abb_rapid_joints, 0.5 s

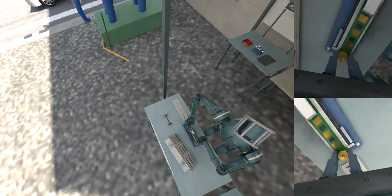R joints 61 77 -72 126 79 -85 160, 341 -316 96, 0 1 -100, 93 -37 0, 23. L joints 93 -1 -105 97 92 -75 -160, 341 -85 97, -1 0 -100, -98 -22 1, 23. Torso joints 394. Base. Camera 813 -80 1743, -7 -45 -89, -92 37 -12
T_ROB_R: MoveAbsJ [60.6,77.5,-71.7,126.5,79.0,-85.0,160.3], vmax, fine, tool0;
T_ROB_R: g_MoveTo 23.3;
T_ROB_L: MoveAbsJ [93.2,-0.7,-104.6,97.3,91.7,-74.8,-159.9], vmax, fine, tool0;
T_ROB_L: g_MoveTo 23.2;
Set_torso [394.4];
Set_base [0.0,0.0,0.0];

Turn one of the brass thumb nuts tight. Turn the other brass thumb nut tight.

T_ROB_R: MoveAbsJ [60.2,77.4,-71.8,126.6,78.3,-84.8,161.1], vmax, fine, tool0;
T_ROB_R: g_MoveTo 14.1;
T_ROB_L: MoveAbsJ [92.9,-0.7,-104.8,97.2,91.5,-74.6,-160.7], vmax, fine, tool0;
T_ROB_L: g_MoveTo 13.5;
Set_torso [396.9];
Set_base [0.0,-0.1,0.0];
